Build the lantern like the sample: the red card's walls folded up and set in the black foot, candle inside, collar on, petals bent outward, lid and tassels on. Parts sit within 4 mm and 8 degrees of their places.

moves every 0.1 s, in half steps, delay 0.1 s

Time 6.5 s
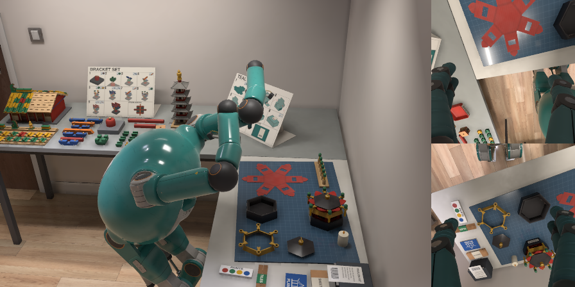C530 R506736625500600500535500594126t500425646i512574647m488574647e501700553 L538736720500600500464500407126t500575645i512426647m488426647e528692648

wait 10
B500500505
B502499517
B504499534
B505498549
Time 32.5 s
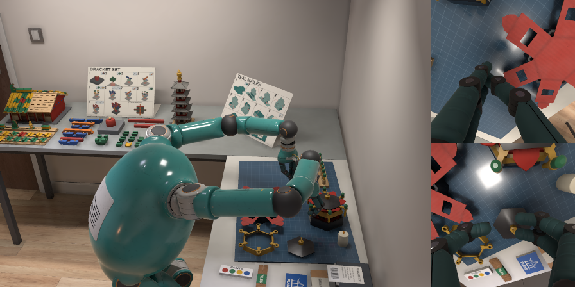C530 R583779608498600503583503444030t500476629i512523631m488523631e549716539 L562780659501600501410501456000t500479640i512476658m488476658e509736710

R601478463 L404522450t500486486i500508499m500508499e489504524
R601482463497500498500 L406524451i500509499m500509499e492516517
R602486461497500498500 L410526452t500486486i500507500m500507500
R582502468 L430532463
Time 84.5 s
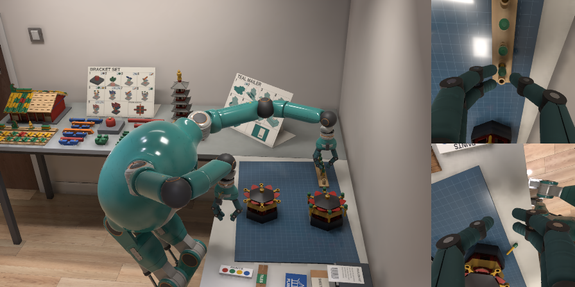C530 R504779606500600500408500539026t500478646i512521647m488521647e471704542 L615789701500600500600500491017t500518646i512483646m488483646e550733740

R511532573500536500500e567498556
R511532573500536500500
R511532573500536498500
R511534571502538500500
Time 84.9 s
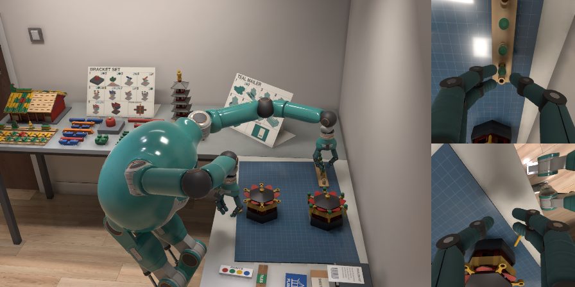C530 R506786621500600499421500562026t500478646i512521647m488521647e486705555 L615789700500600500600500491017t500518646i512483646m488483646e550733740

R511534571502536500500
R511534569502536500500
R511536569500536500500e543510569
R510540563500534500500
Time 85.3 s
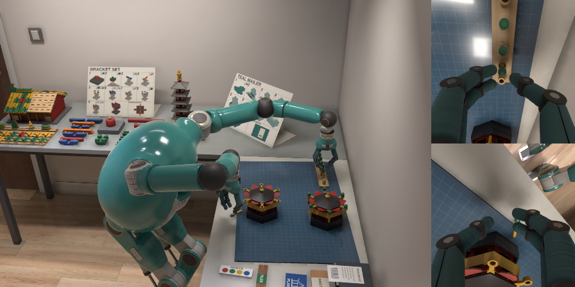C530 R508794636500600500441500581026t500478646i512521647m488521647e496708570 L615789700500600500600500491017t500518646i512483646m488483646e550733740

R507540543500526500500
R503536524502516500500
R501522510
hold
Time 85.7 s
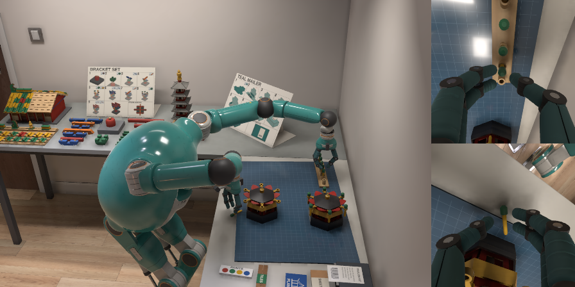C530 R509802645499600500455500589026t500478646i512521647m488521647e501712577 L615789700500600500600500491017t500518646i512483646m488483646e550733740

R500500500500500498500
hold
hold
R498512498500496500500
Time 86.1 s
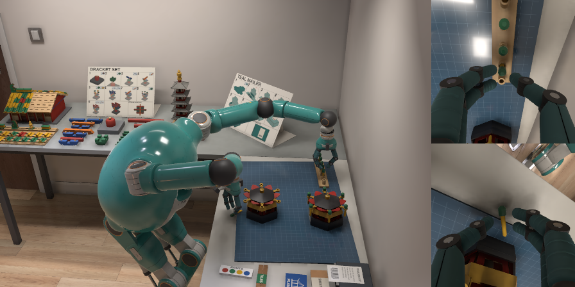C530 R510802645500600500455500589026t500478646i512521647m488521647e501712577 L615789700500600500600500491017t500518646i512483646m488483646e550733740

R496524499500492500500
R496530499500492500500
R498526498
R500516500
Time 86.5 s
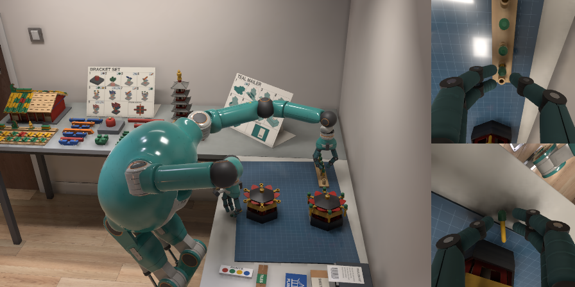C530 R509807644500600500451500587026t500478646i512521647m488521647e502715577 L615789700500600500600500491017t500518646i512483646m488483646e550733740

Rt500499500m500500499
hold
hold
R498504500502502502500t500503501i500495500m500496500
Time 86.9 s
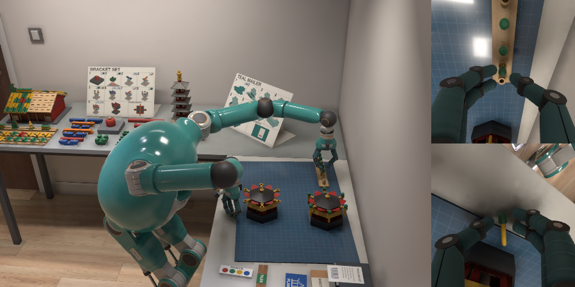C530 R509807644501600499451501587025t500478645i512521647m488521646e502715578 L615789700500600500600500491017t500518646i512483646m488483646e550733740

R498500502502504502500
R498502502t500504500m500496500
R496506502t500503499i500498499m500499500
R496508500t500507498i500496499m500496499
R496508502t500510497i500494498m500495498
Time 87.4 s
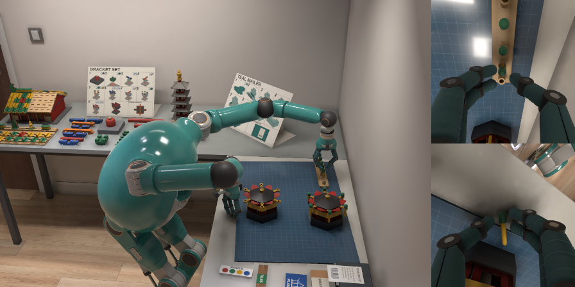C530 R509807644501600500453501588020t500479646i512516646m488517646e502715577 L615789700500600500600500491017t500518646i512483646m488483646e550733740

R496508502
Rm500497499
R500502500t500504499m500497500
Rt500495503i500505502m500503502
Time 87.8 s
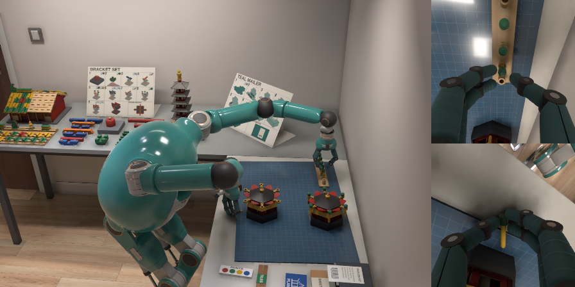C530 R509808645500600500453500588007t500488643i512511645m488513645e502716578 L615789701500600500600500491017t500518646i512483646m488483646e550733740

Ri500504502m500500502
R500502500t500496501i500503501m500498501
R500504500t500498500m500496500
Rm500495500
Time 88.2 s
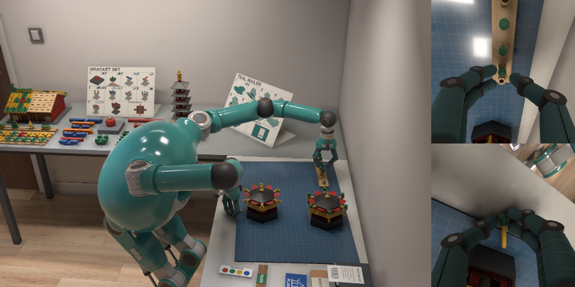C530 R509808645500600500453500588013t500483646i512515647m488512647e502716577 L615789700500600500600500491017t500518646i512483646m488483646e550733740

Rm500495500
Rm500495500
Rt500502499i500499499m500499499
Rt500506498i500496499m500498498
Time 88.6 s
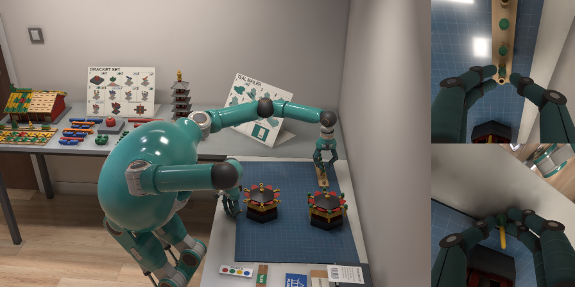C530 R509808645500600500453500588012t500482645i512515646m488508647e502716577 L615789701500600500600500491017t500518646i512483646m488483646e550733740

Rt500508497i500495498m500496497
R500496500t500506498i500496499m500496498
R500490500t500502500i500499500m500497499
R500484500t500501500i500501501
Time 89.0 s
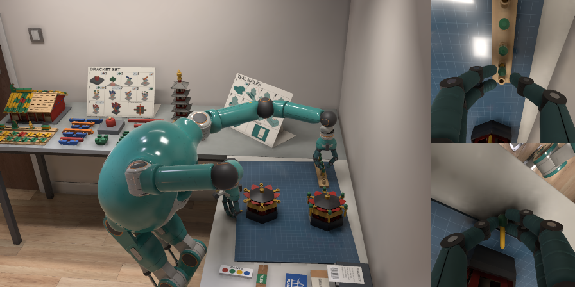C530 R509808645500600500453500588007t500486644i512511645m488509646e502716577 L615789700500600500600500491017t500518646i512483646m488483646e550733740

R500482500i500500501m500496499
R500486500m500497499
hold
hold
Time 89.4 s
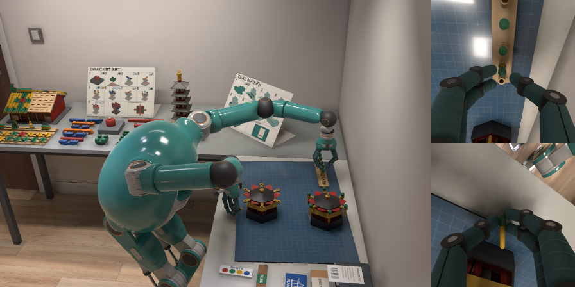C530 R509805645500600500453500588008t500485645i512511646m488509646e501714577 L615789700500600500600500491017t500518646i512483646m488483646e550733740

hold
R500490486
R498478468500498500500
R496468448500488500500
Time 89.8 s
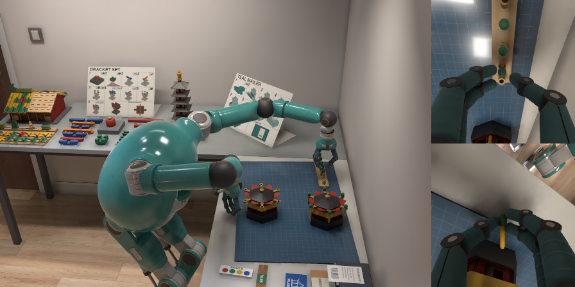C530 R508803641500600500452500588008t500485645i512511646m488509646e499713573 L615789701500600500600500491017t500518646i512483646m488483646e550733740

R496466434500476500500e460470438
R499458424500470500500e449470428
R500448419498466500500
R502440421498466500500
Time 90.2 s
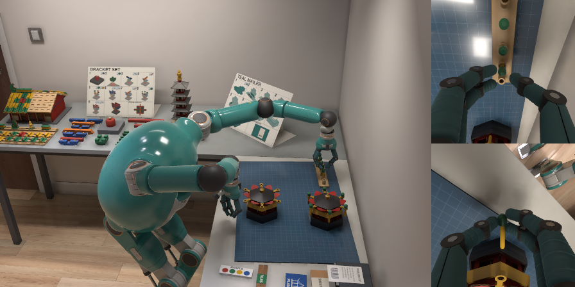C530 R508793626500600500435500576008t500485645i512511646m488509646e489707558 L615789700500600500600500491017t500518646i512483646m488483646e550733740

R507432425498468500500t500503499i500499499m500496499
R509430428498470500500
R510430434500470500500
R510444446500476502500
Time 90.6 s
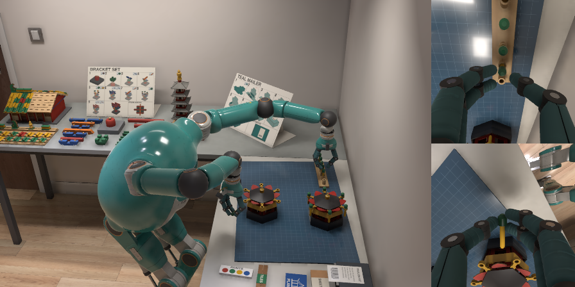C530 R510779611501600501420500560008t500485645i512511646m488509647e475702546 L615789700500600500600500491017t500518646i512483646m488483646e550733740

R507460461498476502500
R504478479498446500500t500504499i500499500m500496498e485498490
R501492494498410498500e497506494
R500500500500392500500m500495498e503512496
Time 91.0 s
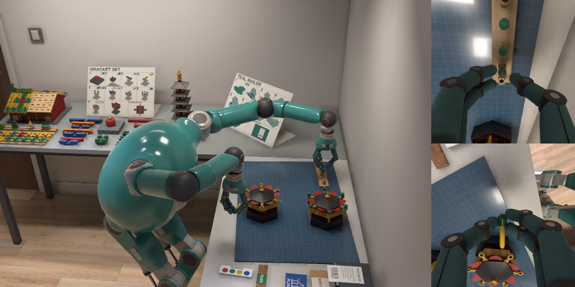C530 R511773605500600500403500524008t500485645i512511646m488509646e471702543 L615789701500600500600500491017t500518646i512483646m488483646e550733740

R500502500500390500500t500505498i500498499
R500502500500390500500i500497499m500494498
R500502500500390500500t500506498m500493498
R500500500500390500500e503514496
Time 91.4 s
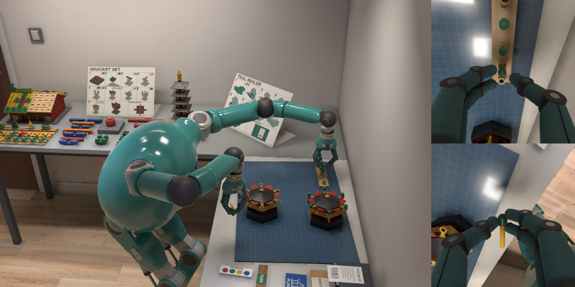C530 R511773605499600500416500446007t500486645i512510645m488509647e472707541 L615789700500600500600500491017t500518646i512483646m488483646e550733740

R500500500500390498500i500497499
R500500500500390498500t500506498m500493497
R500500500500390500500
R500500500500390500500e504514498
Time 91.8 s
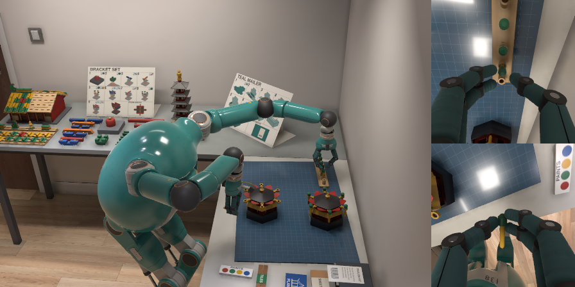C530 R511773605500600500481500402006t500486645i512510645m488509647e473710540 L615789700500600500600500491017t500518646i512483646m488483646e550733740

R500500500500390500500
R500500500500390500500
R500500500500390500500e504514498
R500500500500388500500
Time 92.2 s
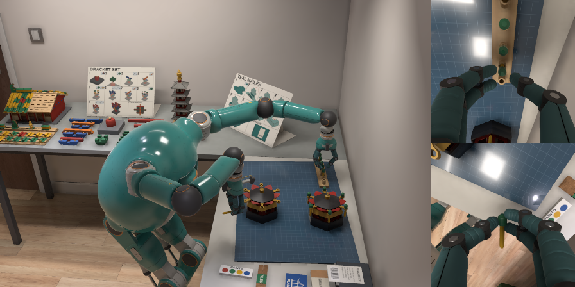C530 R511773605500600500558501418006t500486645i512510645m488508647e473713540 L615789700500600500600500491017t500518646i512483646m488483646e550733740

R502500502500396498500
R506498503507434495500
R511496505517472494500
R515494508527490493500e469512476
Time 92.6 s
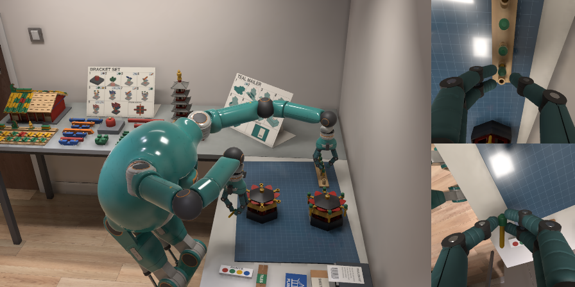C530 R512773606502600506590501457006t500486645i512510645m488508647e472717538 L615789701500600500600500491017t500518646i512483646m488483646e550733740

R517492510535492492500
R520490512537494489500
R522490511537494489500
R522492511537492491500
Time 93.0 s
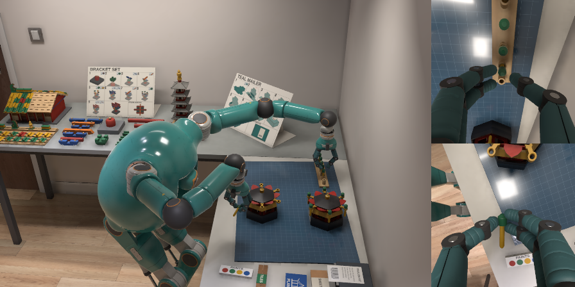C530 R516771609508594532593505463006t500486645i512510645m488508647e465722532 L615789700500600500600500491017t500518646i512483646m488483646e550733740

R522492511537492491500
R522494513537494489500
R520496514537494489500
R520496512537492489500
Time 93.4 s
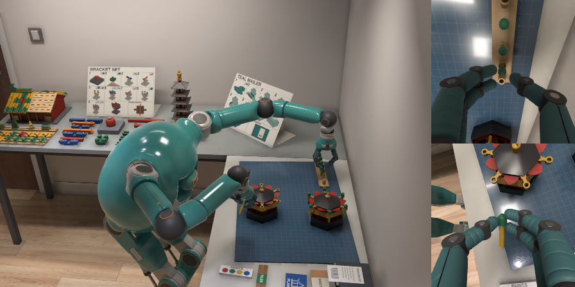C530 R521769613511581557595508470006t500486645i512510645m488508647e459729528 L615789700500600500600500491017t500518646i512483646m488483646e550733740

R522496511537492489500e483538490
R520498512537492491500e485542492
R520502514537492491500e494550497
R524504515537492489500
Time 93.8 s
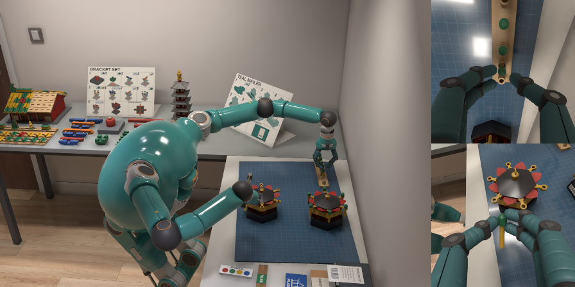C530 R525768616512562578597508478006t500486645i512510645m488508647e457739527 L615789700500600500600500491017t500518646i512483646m488483646e550733740

R527504519537492489500
R528504519537494489500
R527508519537494491500
R527512519537492491500
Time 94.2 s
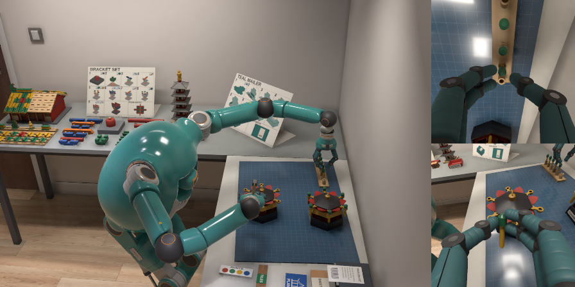C530 R531768620512537592599506485006t500486645i512510645m488508647e459753529 L615789700500600500600500491017t500518646i512483646m488483646e550733740

R527514521537492489500
R527514521537492489500e518602546
R527512519535494490500e517608560
R522512515529496492500e513592559
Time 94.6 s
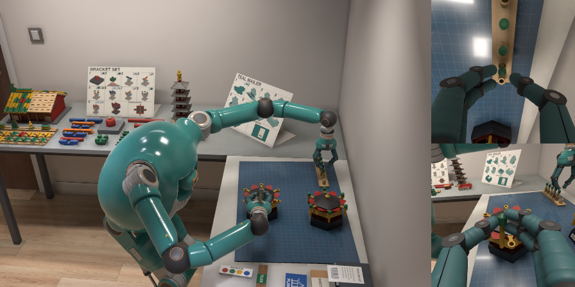C530 R537770625508510599600502492006t500486645i512510645m488508647e463774539 L615789700500600500600500491017t500518646i512483646m488483646e550733740

R515508510521496493500e510564549
R509506507512498497500e508536529
hold
hold
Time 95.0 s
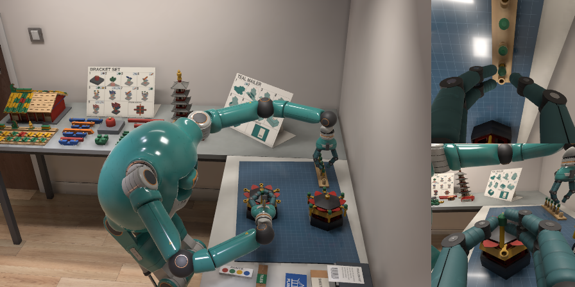C530 R539771626506500600600500494006t500486645i512510645m488508647e464783546 L615789700500600500600500491017t500518646i512483646m488483646e550733740

hold
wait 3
R498500500
hold
hold
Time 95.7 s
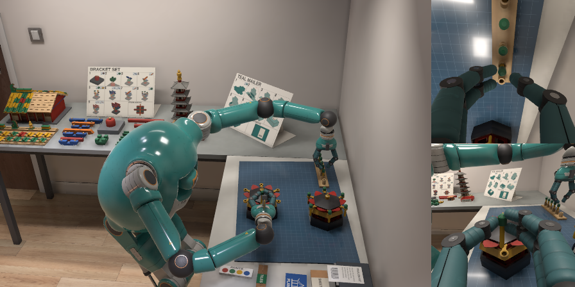C530 R539771626506500600600500494006t500486645i512510645m488508647e464783546 L615789700500600500600500491017t500518646i512483646m488483646e550733740

hold
R505510505e504512514
R509520509e507526525
R507522507e503526524
R500522502e498522518
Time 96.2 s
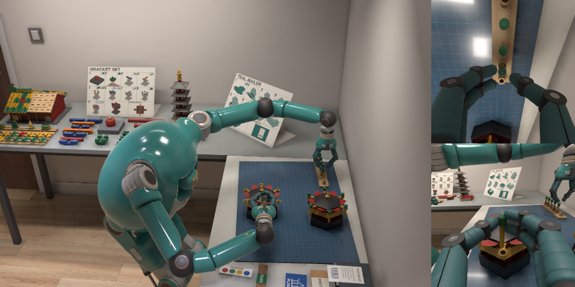C530 R540774628506500600600500494006t500486645i512510645m488508647e465787549 L615789700500600500600500491017t500518646i512483646m488483646e550733740

R500520498e496518515
R498524498e496518513
R498526498
R498528498
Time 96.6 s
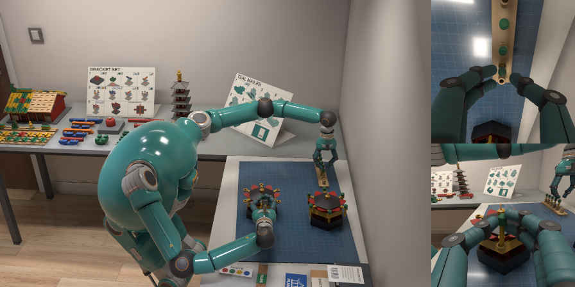C530 R540778627506500600600500494006t500486645i512510645m488508647e463791552 L615789700500600500600500491017t500518646i512483646m488483646e550733740

R498518498
hold
hold
hold
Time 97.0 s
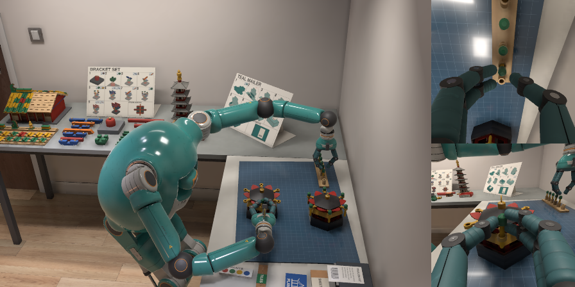C530 R539781627506500600600500494006t500486645i512510645m488508647e463791552 L615789700500600500600500491017t500518646i512483646m488483646e550733740

Rt500503499i500498499m500497499
Rt500499500i500499500m500499500
Rt500498500i500502500m500502500
Rt500497500i500503500m500503500
Rt500497500i500505500m500504500
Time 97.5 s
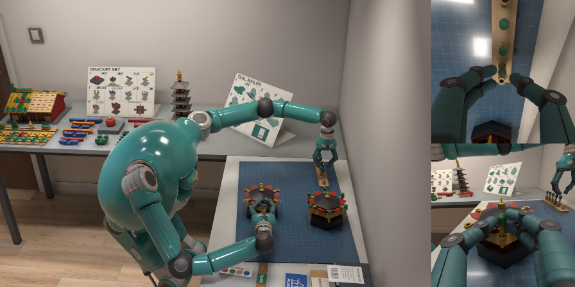C530 R539781627506500600600500494010t500483645i512511645m488510647e463791552 L615789700500600500600500491017t500518646i512483646m488483646e550733740

Rt500494500i500507501m500510500
Rt500497500i500507501
hold
hold
